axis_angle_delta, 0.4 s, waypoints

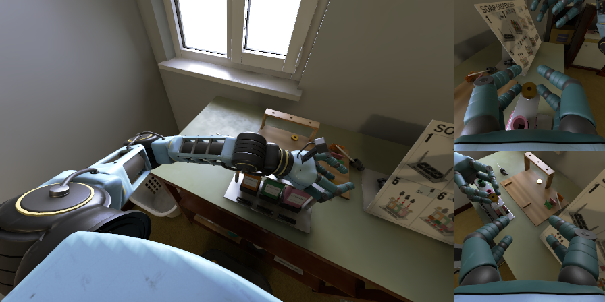R 398 -305 251, 46 62 -64, 80 -59 0, 60, tips 19 -38 131, 19 38 131, -19 38 131, -19 -38 131. L 390 -120 189, 29 -91 -29, -95 -30 -1, 23, tips 19 20 131, 19 -19 131, -19 -20 131, -19 20 131. Base. Camera 121 32 507, 57 28 -77, 44 -90 0

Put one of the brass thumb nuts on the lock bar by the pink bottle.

right position: 0.0 0.0 0.0; rotation: 0.49 -0.85 -0.19 0.5; gripper: 6.0; thumb: 0.0 0.0 0.0; index: 0.0 0.0 0.0; middle: 0.0 0.0 0.0; ring: 0.0 0.0 0.0
left position: 0.1 0.1 -1.1; rotation: -0.16 0.13 0.98 0.3; gripper: 2.3; thumb: 0.0 0.0 0.0; index: 0.0 0.0 0.0; middle: 0.0 0.9 -0.2; ring: 0.0 -0.8 -0.2
base: 0.0 0.0 0.0
